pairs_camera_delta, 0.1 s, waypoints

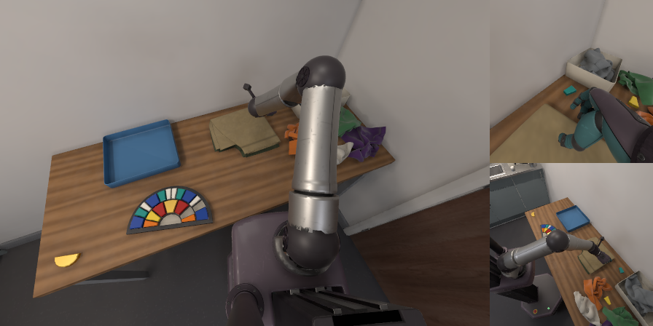R 83 -265 983, -24 12 96, 81 -52 27, 36, tips 15 12 124, 15 82 126, 6 43 75, -10 40 66, -21 39 60. Base. Camera 804, 0 -49 -87

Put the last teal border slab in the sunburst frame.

position x=+84 y=-74 z=+65 rotation rx=+4.1 ry=+8.0 rz=+21.1 grip=+1 thumb thumb_x=+0 thumb_y=+0 thumb_z=+0 index index_x=+0 index_y=+0 index_z=+0 middle middle_x=+0 middle_y=+0 middle_z=-2 ring ring_x=+0 ring_y=+0 ring_z=+0 little little_x=+0 little_y=+0 little_z=-1 | base forward=+0 left=-1 turn_left=+0.0
